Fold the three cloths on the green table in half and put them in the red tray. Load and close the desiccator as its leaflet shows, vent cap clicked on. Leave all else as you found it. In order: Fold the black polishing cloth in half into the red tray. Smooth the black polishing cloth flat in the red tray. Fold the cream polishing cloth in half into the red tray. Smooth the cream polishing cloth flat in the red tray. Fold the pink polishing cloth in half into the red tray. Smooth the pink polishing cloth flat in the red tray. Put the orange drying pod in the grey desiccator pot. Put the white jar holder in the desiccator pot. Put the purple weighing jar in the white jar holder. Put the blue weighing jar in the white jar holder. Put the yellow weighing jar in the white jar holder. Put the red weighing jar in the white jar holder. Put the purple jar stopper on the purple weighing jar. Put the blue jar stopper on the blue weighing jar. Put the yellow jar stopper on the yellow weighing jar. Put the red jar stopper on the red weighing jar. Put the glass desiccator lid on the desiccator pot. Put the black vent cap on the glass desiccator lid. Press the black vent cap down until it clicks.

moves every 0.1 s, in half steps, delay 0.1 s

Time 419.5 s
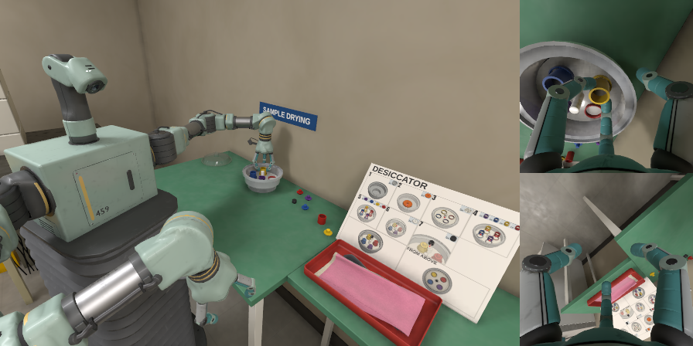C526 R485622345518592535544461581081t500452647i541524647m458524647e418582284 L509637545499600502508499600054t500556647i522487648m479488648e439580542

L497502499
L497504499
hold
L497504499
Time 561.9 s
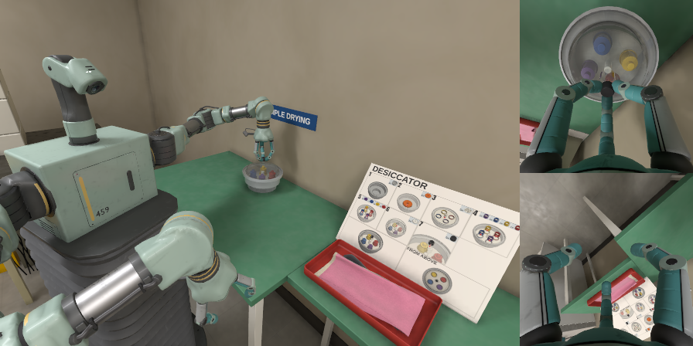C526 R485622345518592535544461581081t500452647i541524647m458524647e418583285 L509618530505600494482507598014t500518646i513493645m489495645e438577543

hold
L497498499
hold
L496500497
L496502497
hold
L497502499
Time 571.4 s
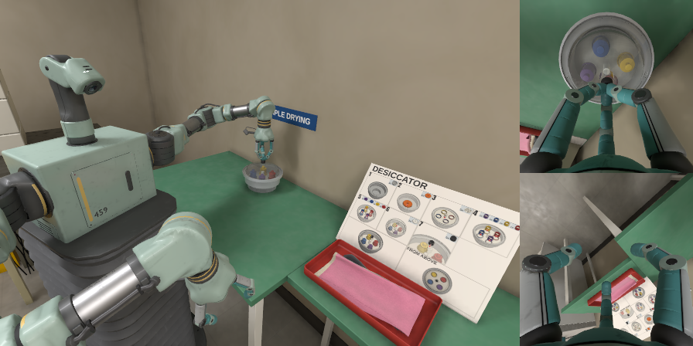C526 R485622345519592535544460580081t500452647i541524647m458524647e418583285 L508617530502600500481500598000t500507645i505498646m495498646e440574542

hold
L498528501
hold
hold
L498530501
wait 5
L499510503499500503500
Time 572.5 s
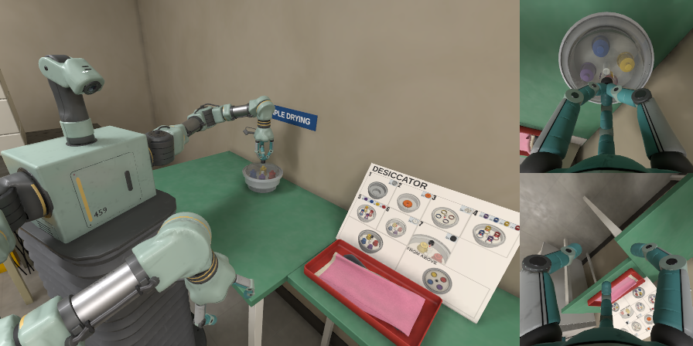C526 R485622344519592535544460580081t500452647i541524647m458524647e418583285 L508617530502600501481500598000t500507645i505498646m495498646e440574542

L499516503
L498512501
L498508501
L498502501
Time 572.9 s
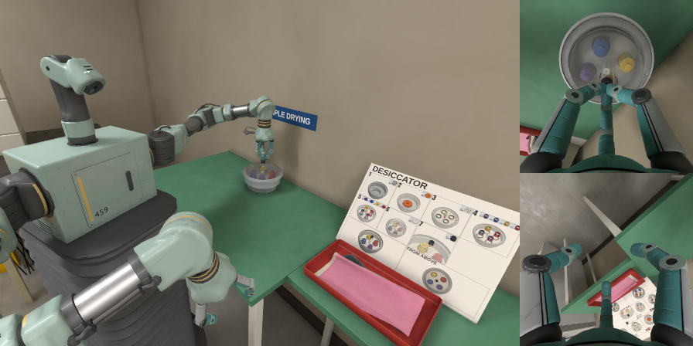C526 R485622345519592535544461581081t500452647i541524647m458524647e418583285 L508617530501600500481500598000t500507646i505498646m495498646e440574542

L498496501
L498492501
L497488499
L496486497
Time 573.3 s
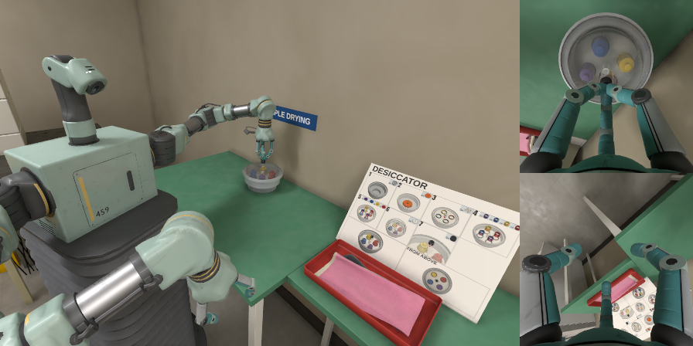C526 R485622345518592535544461581081t500452647i541524647m458524647e418583285 L509616530501600500481500598000t500506646i505497646m495497646e440573542

hold
hold
hold
hold
Lt500479486m528516476
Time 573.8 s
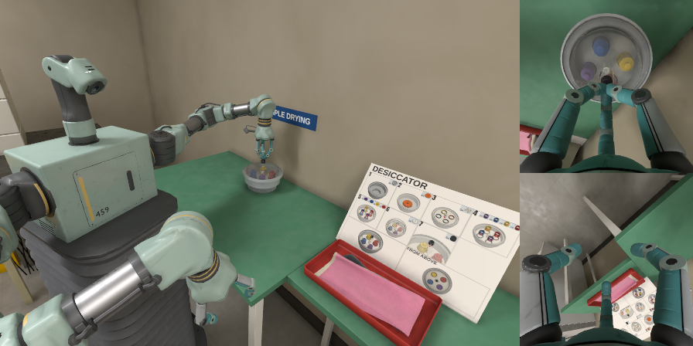C526 R485622345519592535544461581081t500452647i541524647m458524647e418583285 L508615530501600500481500598000t500506646i505497646m495497646e440573542

L497498499t500488491i482510485m518511485
Lt500505498i501500496m498500496
Lt500517500i516491500m484492500
Lt500518501i517490501m482490501
Lt500514502i515491503m485491503
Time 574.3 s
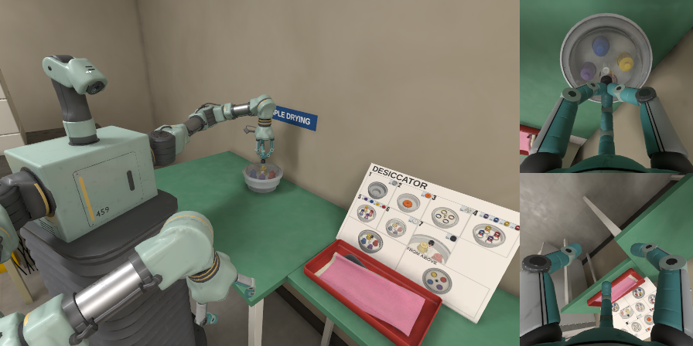C526 R485622345518592535544461581081t500452647i541524647m458524647e418583285 L509615530501600500481500598003t500512644i508497644m492497644e440573542

Lt500505501i507496501
Li502498501m498498501
hold
Li499500500m501500500
Li499500500
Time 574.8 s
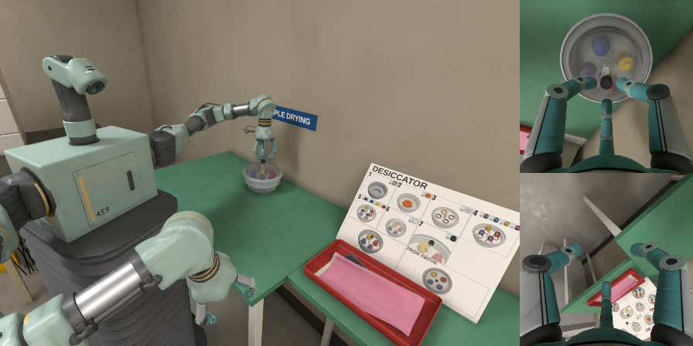C526 R485622345518592535544461581081t500452647i541524647m458524647e418583285 L509615530501600500481500598033t500525646i522488647m478488647e440573542

Lt500499500
Li499500500
Lm501500500
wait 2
L497498499
L497500499
L496504500
L496506500
L496510500499502503500
L497510499
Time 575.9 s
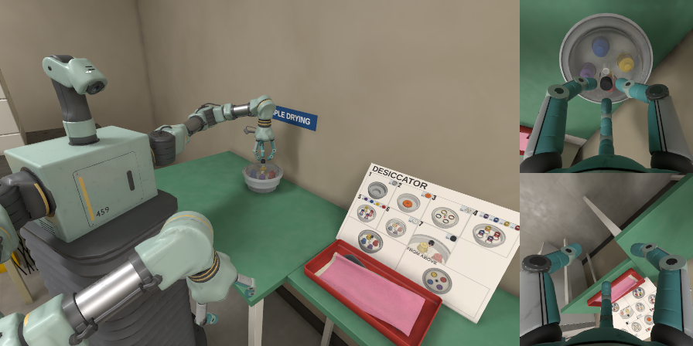C526 R485622345518592535544461581081t500452647i541524647m458524647e418583285 L508616530501600500481500598032t500524646i521488646m479488647e440573542

L497510499
L497510499
L497508499
L497506499
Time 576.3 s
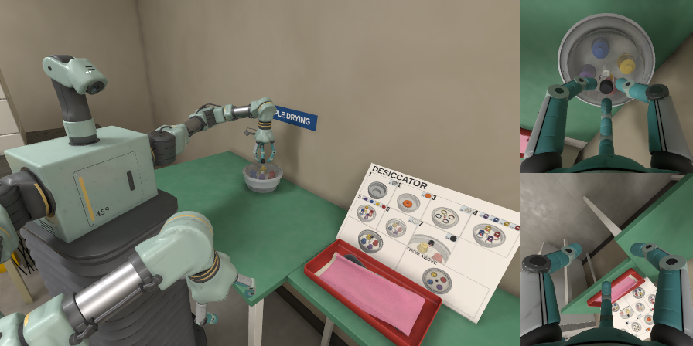C526 R485622345518592535544461581081t500452647i541524647m458524647e418583285 L508619530500600500482500598032t500524646i521488646m479488647e440574542

L497502499
hold
hold
L497498499
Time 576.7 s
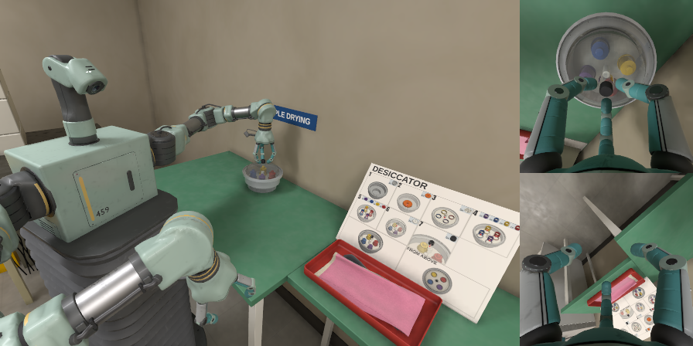C526 R485622345518592535544461581081t500452647i541524647m458524647e418583285 L508620530500600500482500598032t500524646i521488646m479488647e440574542

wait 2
Lt500496500i496502500m505503500
hold
Lt500496500i496502500m505503499
Lt500496500i496502500m505503499
Lt500496500i496502500m505503500
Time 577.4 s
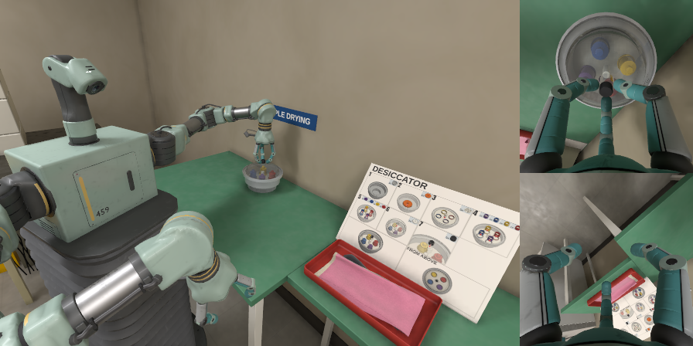C526 R485622345518592535544461581081t500452647i541524647m458524647e418583285 L508620530500600500482500598024t500520646i518490647m483491647e440574542

Lt500496500i496503500
Lt500495500i500501500m502501500
Lt500497498i495503497m505502497
Lt500493496i490506494m510505494
Lt500490494i485508491m514508491
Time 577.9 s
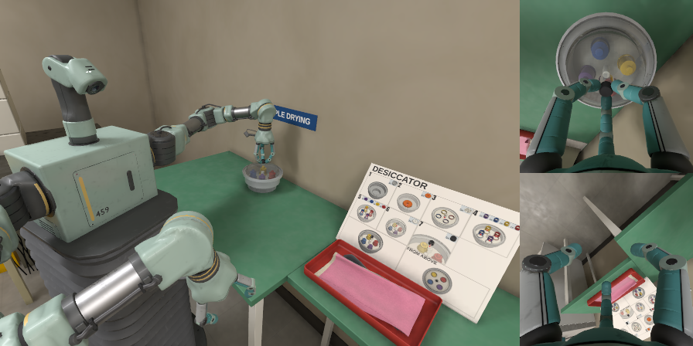C526 R485622345518592535544461581081t500452647i541524647m458524647e418583285 L508620530500600500482500598018t500517647i516491647m487492647e440574542

Li486508492m513508492
Li487508493m512507493
Lt500491496
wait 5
L496494500
hold
hold
hold
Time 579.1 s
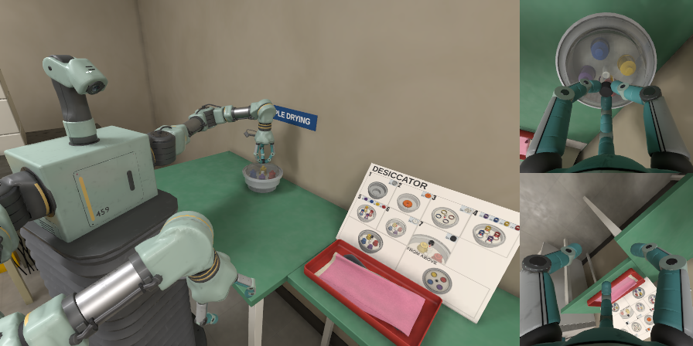C526 R485622345518592535544461581081t500452647i541524647m458524647e418583285 L508620530500600500482500598015t500516646i514492646m488493646e440574542

hold
L496492497
hold
L497490499
hold
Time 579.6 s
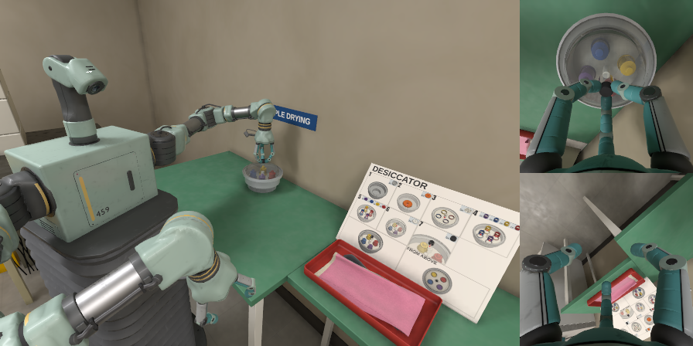C526 R485622345518592535544461581081t500452647i541524647m458524647e418583285 L508620530500600500482500598015t500516646i515492646m488493646e440574542

hold
hold
hold
hold
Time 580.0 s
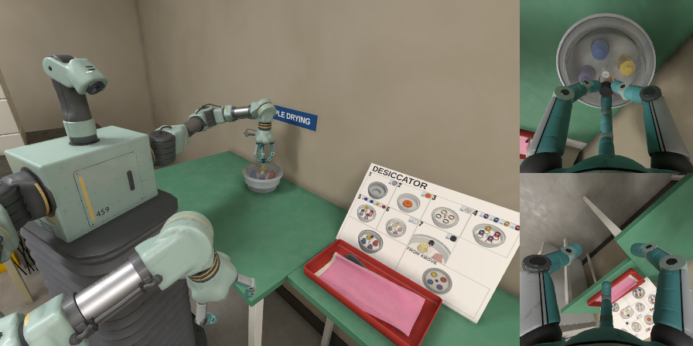C526 R485622345518592535544461581081t500452647i541524647m458524647e418583285 L508620530500600500482500598015t500516646i514492646m488493646e440574542

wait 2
L496496497
hold
L497498499
L497498499
hold
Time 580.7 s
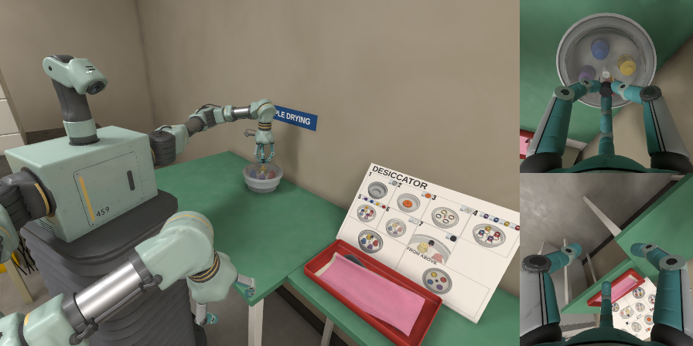C526 R485622345518592535544461581081t500452647i541524647m458524647e418583285 L508620530500600500482500598015t500516646i515492646m488493646e440574542

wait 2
Lt500495498i494504497m506504497
Lt500501500i499500500m501500500
Lt500502500i501499500m499499500
Lt500503500i502499500m498499500
Lt500503499i503498499m497498499
Lt500507500i507496500m491495500
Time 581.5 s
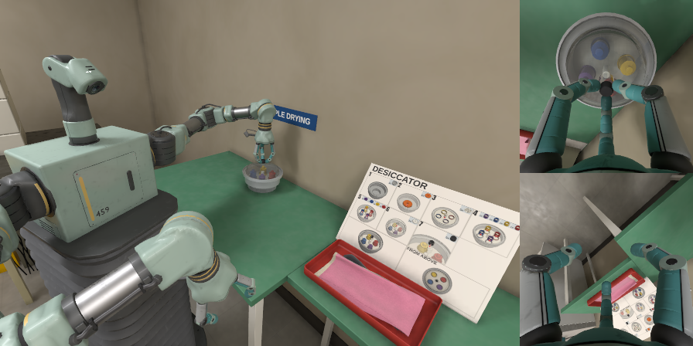C526 R485622345518592535544461581081t500452647i541524647m458524647e418583285 L508620530500600500482500598020t500519646i516491646m486492646e440574542

Lt500508500i507496500m491495500
hold
hold
Lm498499500
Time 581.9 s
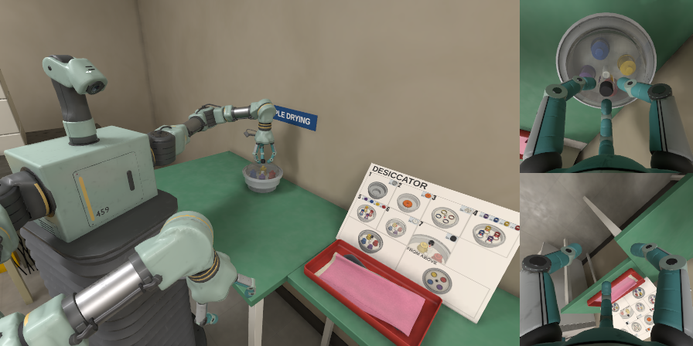C526 R485622345518592535544461581081t500452647i541524647m458524647e418583285 L508620530500600500482500598038t500527646i523487646m477487646e440574542

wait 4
Lt500509500i508495500m492495500
L496492500t500518500i516491500m485491500
L496488500t500525500i522487500m478487500
L497482499t500522500i521488500m480488500
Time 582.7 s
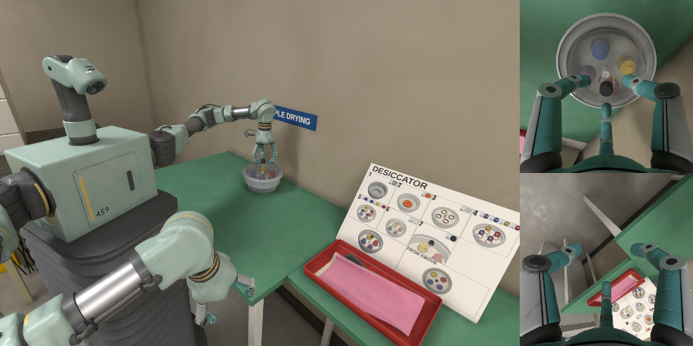C526 R485622345518592535544461581081t500452647i541524647m458524647e418583285 L508620530500600500482500598061t500540646i533481646m467481646e440574542

L497476499t500514500i514492500m486492500
L499472498
L497470499
L496470497
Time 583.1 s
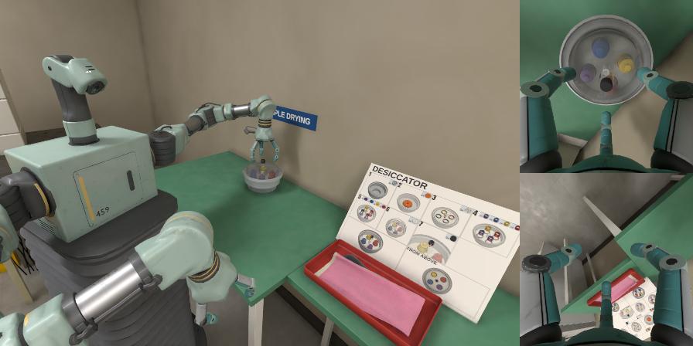C526 R485622345518592535544461581081t500452647i541524647m458524647e418583285 L508616530500600500482500598098t500557646i550471647m451471647e440573542

L492470498
L488472495
L479472491e494498501
L470474487
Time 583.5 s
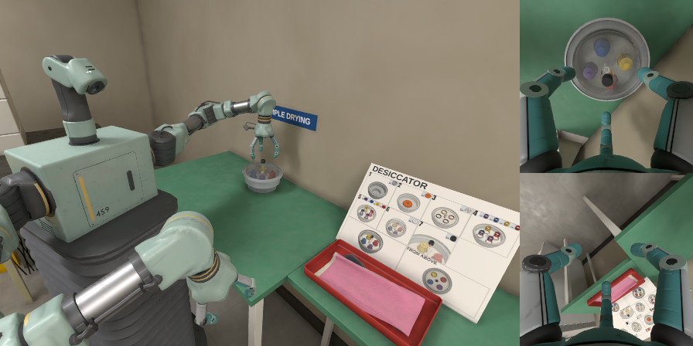C526 R485622345518592535544461581081t500452647i541524647m458524647e418583285 L507611530500600500482500598099t500558646i550471647m450471647e440571542

L457480481
L448488476
L442496475
L442498475
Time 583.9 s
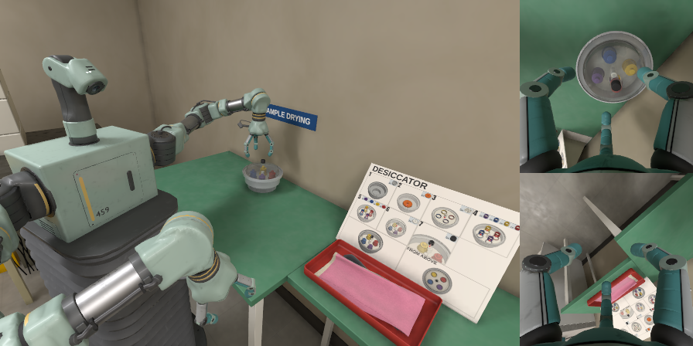C526 R485622345518592535544461581081t500452647i541524647m458524647e418583285 L500608526500600500482500598099t500558646i550471647m450471647e436570543

L442498475
L444496474
L444496474
L442496475e465510503
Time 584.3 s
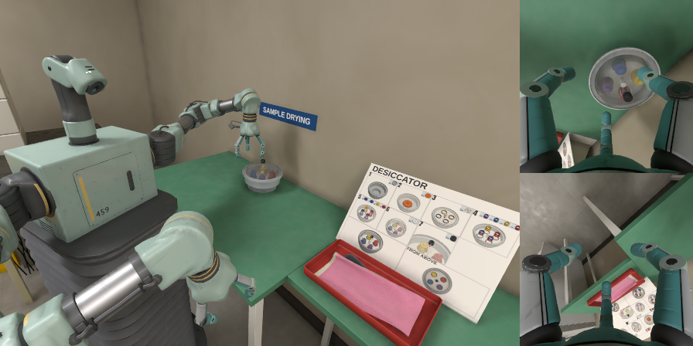C526 R485622345518592535544461581081t500452647i541524647m458524647e418583285 L490609522500600500482500598099t500558646i550471647m450471647e428571544

L442498475e465514503
L442498475e464506502
L442496475e463498500
L442496475e461496499
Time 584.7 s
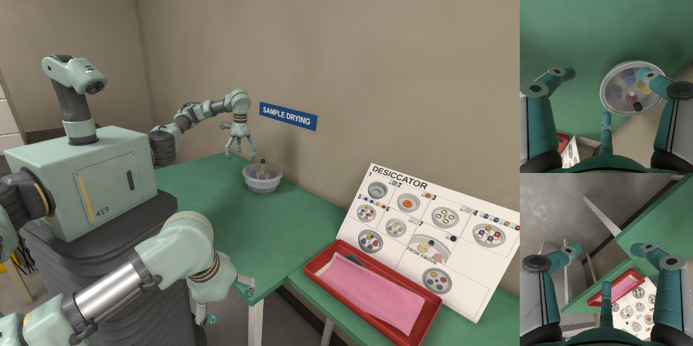C526 R485622345518592535544461581081t500452647i541524647m458524647e418583285 L480609518500600500482500598099t500558646i550471647m450471647e421573545

L441496473
L444496474
L451496477
L460498481
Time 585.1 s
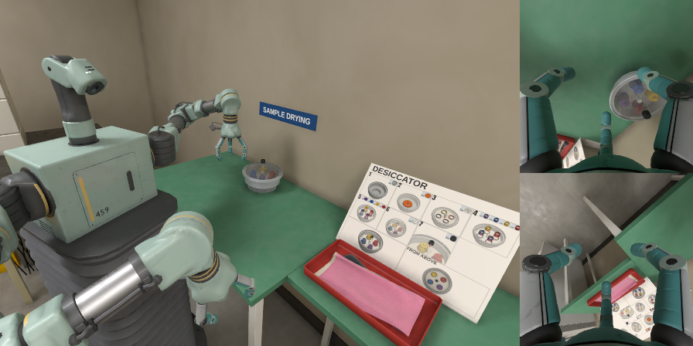C526 R485622345518592535544461581081t500452647i541524647m458524647e418583285 L471608514500600500482500598099t500558646i550471647m450471647e413573545

L473498488
L482498492
L488496495
hold
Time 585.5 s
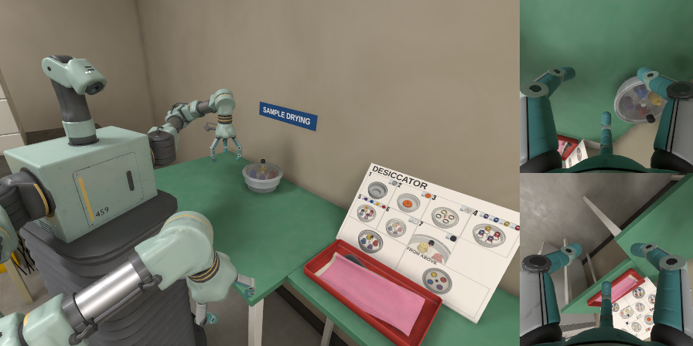C526 R485622345518592535544461581081t500452647i541524647m458524647e418583285 L466608512500600500482500598099t500558646i550471647m450471647e409574545

hold
L497498499
hold
hold
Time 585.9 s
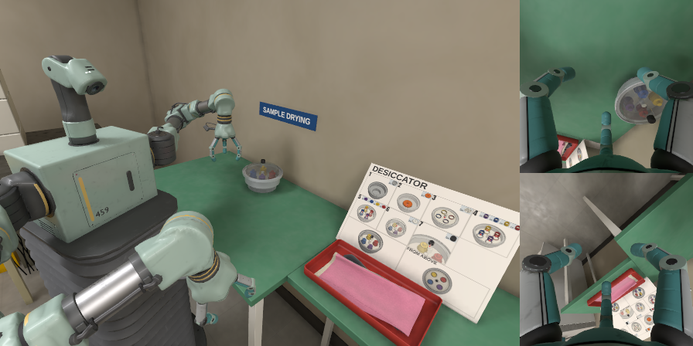C526 R485622345518592535544461581081t500452647i541524647m458524647e418583285 L466608511500600500482500598099t500558646i550471647m450471647e409574544

hold
hold
L497498499
hold
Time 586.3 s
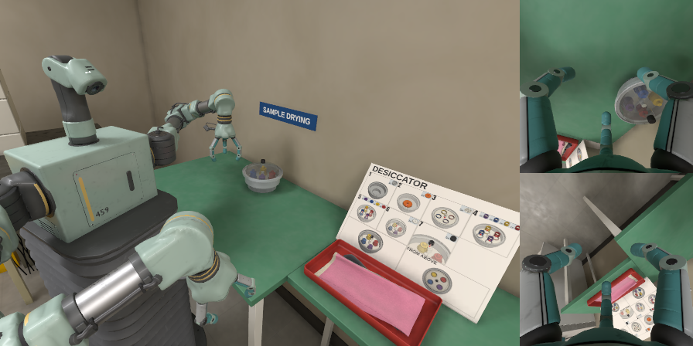C526 R485622345518592535544461581081t500452647i541524647m458524647e418583285 L466608511500600500482500598099t500558646i550471647m450471647e409574544

hold
hold
hold
hold
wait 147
done
